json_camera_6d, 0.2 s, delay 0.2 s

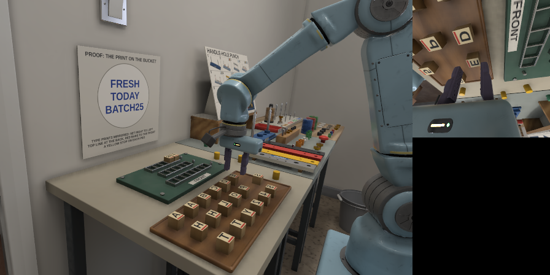R 62 76 674, -8 96 25, -85 -20 49, 35. Camera 291, 8 -96 -25
{"arm": {"position": [0.062, 0.076, 0.674], "rotation": [-0.525, 0.174, -0.833, -0.847, -0.200, 0.492], "gripper": 0.035}}

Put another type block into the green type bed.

{"arm": {"position": [0.061, 0.091, 0.678], "rotation": [-0.522, 0.175, -0.835, -0.849, -0.199, 0.489], "gripper": 0.035}}
